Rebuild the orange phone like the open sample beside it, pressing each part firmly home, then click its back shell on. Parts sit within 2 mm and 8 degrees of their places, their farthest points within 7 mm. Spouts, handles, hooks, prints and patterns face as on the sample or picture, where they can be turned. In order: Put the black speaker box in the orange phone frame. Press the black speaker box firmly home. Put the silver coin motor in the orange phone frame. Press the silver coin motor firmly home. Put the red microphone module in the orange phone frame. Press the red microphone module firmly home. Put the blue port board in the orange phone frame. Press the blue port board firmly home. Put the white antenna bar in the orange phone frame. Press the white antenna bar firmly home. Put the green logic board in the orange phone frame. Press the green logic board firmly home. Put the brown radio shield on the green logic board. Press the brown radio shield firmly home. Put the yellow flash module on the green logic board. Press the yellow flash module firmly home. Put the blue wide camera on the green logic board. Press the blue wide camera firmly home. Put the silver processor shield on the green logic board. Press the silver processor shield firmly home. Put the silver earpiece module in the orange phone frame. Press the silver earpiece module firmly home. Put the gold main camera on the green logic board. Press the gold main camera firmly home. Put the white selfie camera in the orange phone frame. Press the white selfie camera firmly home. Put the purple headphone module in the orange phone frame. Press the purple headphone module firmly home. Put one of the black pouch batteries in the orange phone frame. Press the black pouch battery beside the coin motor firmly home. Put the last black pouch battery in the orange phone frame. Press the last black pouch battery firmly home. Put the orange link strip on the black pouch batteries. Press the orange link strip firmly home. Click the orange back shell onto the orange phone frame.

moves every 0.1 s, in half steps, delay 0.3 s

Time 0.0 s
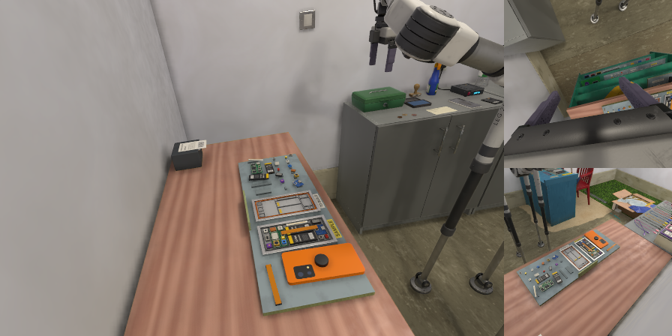C532 R606559491500600500505500400110e589523405

hold
B503499500
B512496502
B524492504
B537488506
B547485506
B555483508
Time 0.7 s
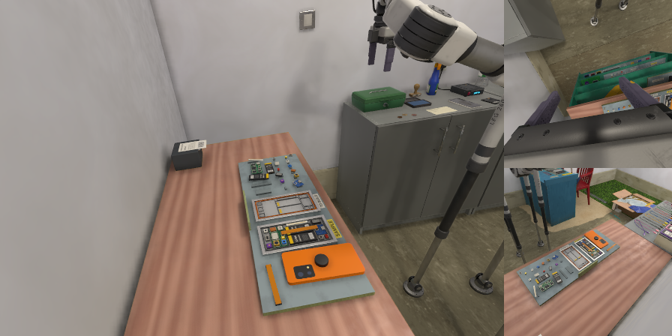C532 R604559492499600500505500400110e587522405

B561481509
B565480510
B566479509
B564480509
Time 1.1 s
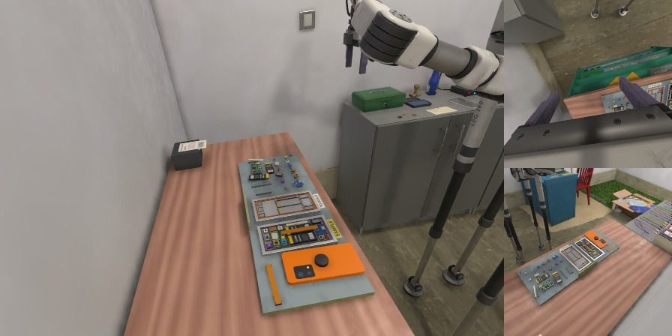C532 R582559494500600500507500400110e569522407

B559481509
B552483508
B544486506
B533490504
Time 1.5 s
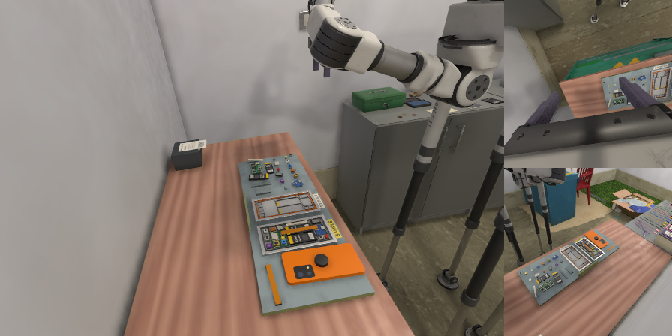C532 R552559497500600500510500401110e543523410

B521494503
B509497502
hold
hold
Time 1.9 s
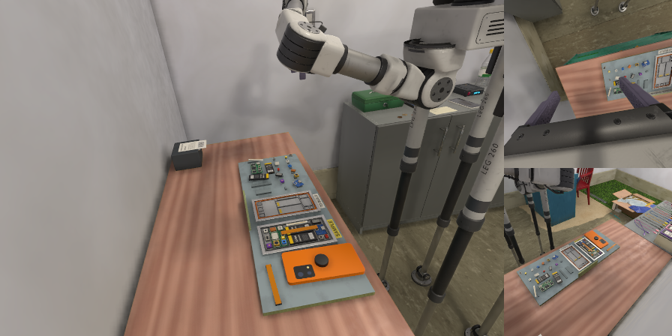C532 R534560498500600500512500401110e523523411

hold
hold
hold
hold
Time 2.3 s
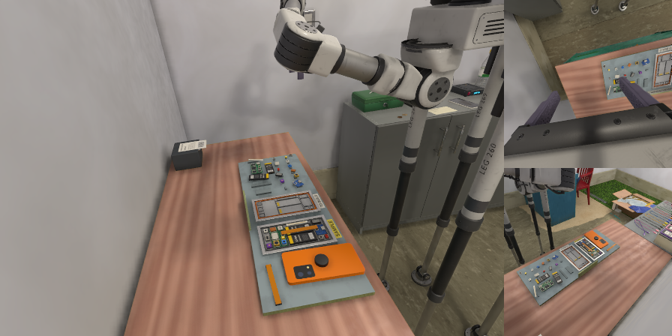C532 R533559498500600500512500401110e521523411

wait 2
R500500498
R499500496
R498500488
R495500479
R493500463500498500500
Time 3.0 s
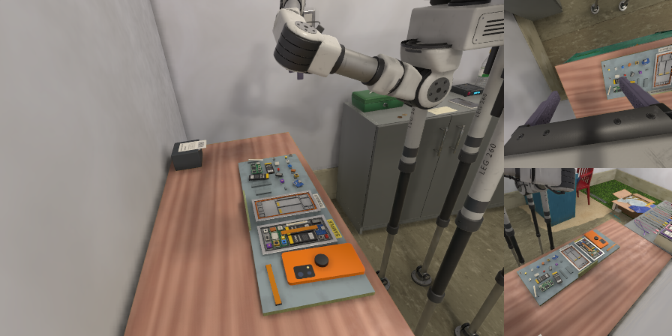C532 R533559498500600500512500401110e521523411

R489500451
R487500441500498500500
R486500433
R486500431500498500500
